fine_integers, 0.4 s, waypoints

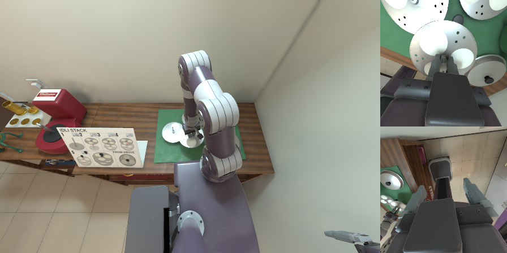R 336 -96 434, 0 0 -100, 0 -100 0, 94. L -13 443 140, 0 1 -100, 96 28 0, 20. Base. Head 85 60. Camera -54 67 912, 4 49 -87, 100 -9 0
33562,-9558,43410,31400,-1,-19,9400,-1349,44336,13956,-18772,-25116,-133,2014,0,0,0,14819,10551

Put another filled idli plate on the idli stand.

33560,-9462,43427,31413,0,-12,9400,-4159,46594,15956,-18837,-25060,-102,0,17,11,-5,14816,10548
